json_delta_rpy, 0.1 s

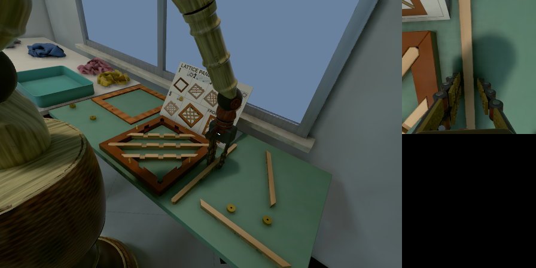R 506 -345 25, 0 0 -100, -11 -99 0, 32. Base. Camera -67 -546 567, 73 37 -57, 52 -85 12

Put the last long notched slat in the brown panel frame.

{"arm": {"position": {"x": -0.5, "y": 0.1, "z": -0.6}, "grip": 0.07}}
